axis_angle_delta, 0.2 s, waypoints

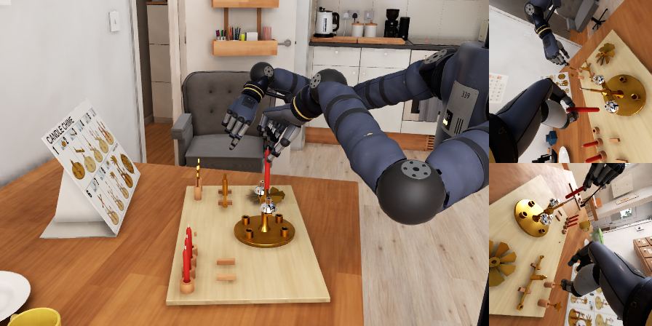R 626 -236 186, 43 3 -90, 8 99 7, 19, tips 15 23 124, 15 70 126, 6 43 74, -10 40 66, -21 39 60. L 537 18 243, 47 8 -88, -29 96 -7, 1, tips 15 -34 124, 16 -56 126, 7 -45 63, -10 -42 56, -22 -42 51. Base. Camera 582 1019 592, 1 -94 -35, -100 -1 1

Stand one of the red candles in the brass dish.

right position: 0.0 0.0 0.0; gripper: 1.9; thumb: 0.0 0.0 0.0; index: 0.0 0.0 0.0; middle: 0.0 0.1 0.0; ring: 0.0 0.0 0.0; little: 0.0 0.0 0.0
left position: -3.3 -3.9 -1.6; rotation: 0.12 0.16 -0.98 2.6; gripper: 0.0; thumb: 0.1 -1.0 -0.3; index: 0.1 1.0 -0.3; middle: 0.0 0.0 0.0; ring: 0.0 0.0 0.0; little: 0.1 0.1 0.1
base: 0.0 0.0 0.0
